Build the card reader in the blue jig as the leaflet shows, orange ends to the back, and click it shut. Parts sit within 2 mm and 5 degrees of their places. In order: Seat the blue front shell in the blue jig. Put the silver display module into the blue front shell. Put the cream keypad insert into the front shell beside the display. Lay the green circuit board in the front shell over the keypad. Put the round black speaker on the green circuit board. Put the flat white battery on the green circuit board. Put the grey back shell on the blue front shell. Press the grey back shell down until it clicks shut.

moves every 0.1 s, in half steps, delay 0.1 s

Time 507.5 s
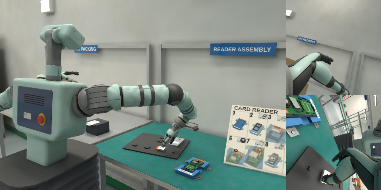C512 R528630549467591526435498424032t513509605i513570606m505537563e529554501 L391552629597523512501544410081t513510603i518411604m503411605e291584570

R473502529507462509500
R488504511503482503500
R496504501
R499502497
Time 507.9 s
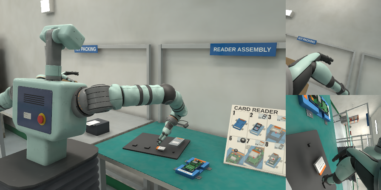C512 R522631556454587517463498407032t513509605i513570606m505537563e524556513 L391552629597523512501544410081t513510603i518411604m503411605e291584570

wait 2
R499498497
hold
R499498496
hold
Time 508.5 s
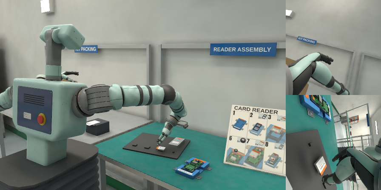C512 R522632556454587517463498407032t513509605i513570606m505537563e524557513 L391552629597523512501544410081t513510603i518411604m503411605e291584570

R499498496
hold
hold
R501510498
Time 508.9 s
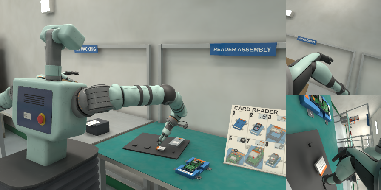C512 R522632555454587517463498407032t513509605i513570606m505537563e524557513 L391552629597523512501544410081t513510603i518411604m503411605e291584570

R501520498499500502500
R501524498
R498522499
R498516499
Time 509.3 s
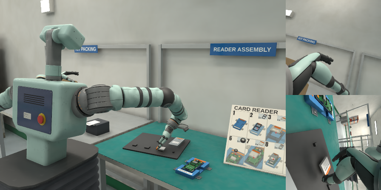C512 R522637555453587517463498407032t513509605i513570606m505537563e522561515 L391552629597523512501544410081t513510603i518411604m503411605e291584570

R501506498
R499500496
R499498497
hold
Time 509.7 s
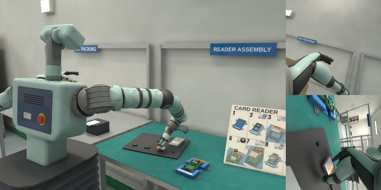C512 R522639555453587517463498407032t513509605i513570606m505537563e522562515 L391552629597523512501544410081t513510603i518411604m503411605e291584570

R499498497
Rt500502500i500498500
Rt500508500i500492500
Rt500512500i500489500
Rt500503500i500497500
Rt501507499i501493499m500500498
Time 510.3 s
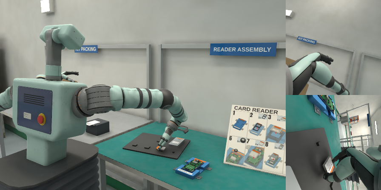C512 R522639555453587517463498407021t513516605i513562606m505537563e522562515 L391552629597523512501544410081t513510603i518411604m503411605e291584570

Rt500502499i500496499m500500499
Rt500506499i500492499m500500499
Rt500508498i500490498m500500497
Ri501491498
Rt500510498i501491498
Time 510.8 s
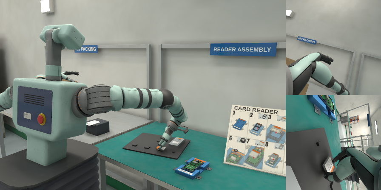C512 R522639555453587517463498407018t513517604i512559605m505537560e522562515 L391552629597523512501544410081t513510603i518411604m503411605e291584570

Rm500500497
hold
Rm500500497
R499494497
